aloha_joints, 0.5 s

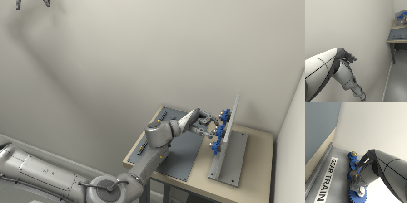R joints 48 46 -60 75 -42 -54 44, 848 -352 117, 65 -75 -11, 73 59 34, 11, tips 17 32 123, 18 69 124, 7 48 68, -11 47 60. L joints 34 99 28 128 110 -106 52, 396 404 451, 0 0 -100, -100 0 0, 104, tips 9 10 133, 25 -112 135, 6 -113 135, -11 -113 131. Torso joints 680. Base. Camera 280 -862 758, 40 71 -58, 87 -49 0
[0.600, 1.728, 0.497, 2.226, 1.919, -1.845, 0.900, 1.00, 0.009, 0.010, 0.133, 0.025, -0.112, 0.135, 0.006, -0.113, 0.135, -0.011, -0.113, 0.131, 0.831, 0.799, -1.050, 1.308, -0.741, -0.939, 0.760, 0.10, 0.017, 0.032, 0.123, 0.018, 0.069, 0.124, 0.007, 0.048, 0.068, -0.011, 0.047, 0.060, 0.680, 0.000, 0.000, 0.000]

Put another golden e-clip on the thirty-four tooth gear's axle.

[0.600, 1.727, 0.498, 2.227, 1.919, -1.846, 0.901, 1.00, 0.009, 0.010, 0.133, 0.025, -0.112, 0.135, 0.006, -0.113, 0.135, -0.011, -0.113, 0.131, 0.822, 0.792, -1.048, 1.355, -0.714, -0.974, 0.714, 0.19, 0.015, 0.025, 0.123, 0.017, 0.077, 0.124, 0.007, 0.047, 0.079, -0.011, 0.045, 0.069, 0.680, 0.000, 0.000, 0.000]
